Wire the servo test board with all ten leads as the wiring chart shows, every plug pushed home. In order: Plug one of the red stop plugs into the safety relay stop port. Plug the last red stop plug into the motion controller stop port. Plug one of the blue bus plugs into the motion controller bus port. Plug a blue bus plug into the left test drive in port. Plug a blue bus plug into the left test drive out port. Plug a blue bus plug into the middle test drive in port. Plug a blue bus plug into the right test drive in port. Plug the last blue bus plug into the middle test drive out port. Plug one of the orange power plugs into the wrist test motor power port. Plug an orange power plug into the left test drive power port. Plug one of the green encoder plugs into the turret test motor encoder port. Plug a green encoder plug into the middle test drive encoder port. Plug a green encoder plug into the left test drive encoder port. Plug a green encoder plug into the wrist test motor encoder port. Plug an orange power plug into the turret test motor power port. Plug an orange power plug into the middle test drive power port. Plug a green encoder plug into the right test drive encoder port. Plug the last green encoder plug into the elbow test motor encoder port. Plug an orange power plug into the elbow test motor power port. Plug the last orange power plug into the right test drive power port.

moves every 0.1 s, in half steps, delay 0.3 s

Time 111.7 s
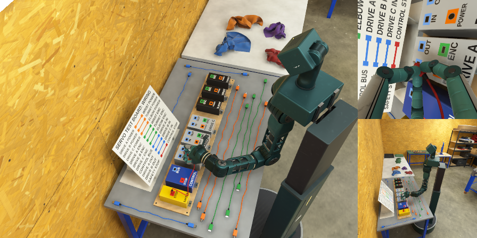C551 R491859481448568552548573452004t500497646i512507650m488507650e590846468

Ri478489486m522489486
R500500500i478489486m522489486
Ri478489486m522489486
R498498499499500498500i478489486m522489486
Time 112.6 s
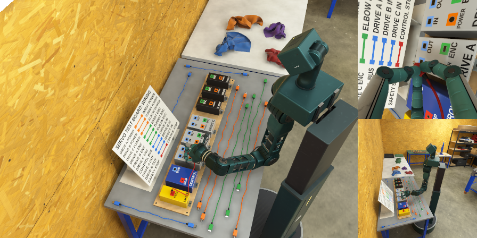C551 R492855479449569551549572451004t500497646i512507651m488507651e588846467

R453424442478502462500i478490485m522490485
R449420441479496460500i478490485m522490485
R446422444477492459500i477490485m522490485
R439428448475486459500i477490485m523490485
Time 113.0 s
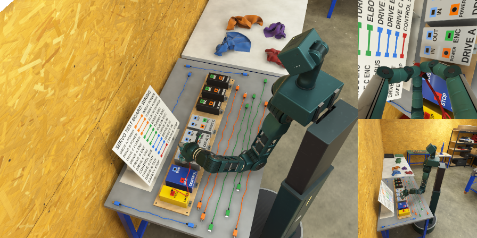C551 R486845471464581546557558442004t500497646i512507651m488507651e568842458

R433440452475482459500i477490485m523490485
R428460463474478461500i477490485m523490485
R427478472472476462500i477490485m523491485
R440502484469478463500i477491485m523491485
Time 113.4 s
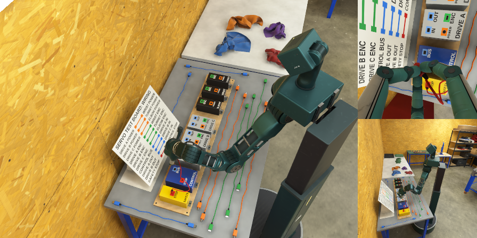C551 R475829458489595530574528439004t500497646i512507651m488507651e539825448

R456524495467480463500i477491485m523491485
R480548504468484461500i477491485m523491485
R503564511466488460500i477491485m523491485
R524576516464490460500i477491485m523491485
